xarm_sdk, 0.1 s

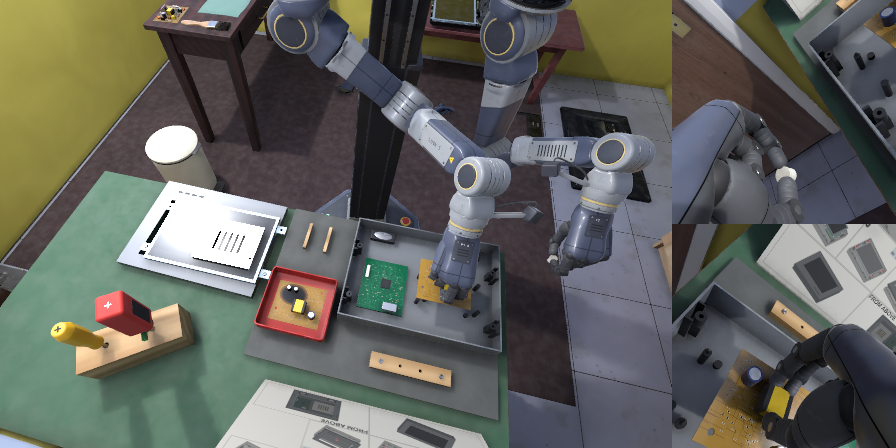R 495 131 927, -1 0 -100, 99 -16 -1, 21, tips 15 29 124, 23 65 126, 6 65 125, -11 43 56, -22 42 51. L 429 347 940, 0 0 -100, -99 16 0, 3, tips 18 -34 106, 18 -59 108, 7 -45 63, -10 -43 56, -22 -42 51. Base. Camera 760 -86 1576, -52 -3 -86, -8 100 1
right.set_servo_cartesian([494.6, 130.9, 926.8, -179.5, 0.1, 80.7])
right.set_gripper_position(186)
right.move_thumb(15.2, 28.8, 123.9)
right.move_index(23.2, 64.5, 125.7)
right.move_middle(6.0, 65.1, 125.1)
right.move_ring(-10.5, 42.5, 55.7)
right.move_little(-22.0, 41.8, 51.0)
left.set_servo_cartesian([429.0, 346.8, 940.3, 179.9, 0.1, -99.2])
left.set_gripper_position(23)
left.move_thumb(18.5, -34.2, 106.2)
left.move_index(18.5, -58.6, 108.3)
left.move_middle(6.6, -45.0, 62.9)
left.move_ring(-10.4, -42.6, 56.4)
left.move_little(-21.9, -41.6, 51.1)
base.move(0.0, 0.0, 0.0)

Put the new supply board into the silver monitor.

right.set_servo_cartesian([500.0, 147.9, 910.7, -179.6, -0.2, 80.6])
right.set_gripper_position(53)
right.move_thumb(16.1, 45.4, 118.7)
right.move_index(22.0, 54.4, 122.7)
right.move_middle(5.7, 58.1, 122.7)
right.move_ring(-10.8, 42.8, 55.4)
right.move_little(-21.4, 41.3, 51.4)
left.set_servo_cartesian([428.7, 346.8, 940.4, 179.9, 0.1, -99.2])
left.set_gripper_position(1)
left.move_thumb(19.0, -38.4, 104.1)
left.move_index(19.2, -54.5, 106.3)
left.move_middle(6.6, -45.0, 63.0)
left.move_ring(-10.6, -42.6, 56.5)
left.move_little(-21.4, -41.6, 51.2)
base.move(0.1, -0.2, 0.0)
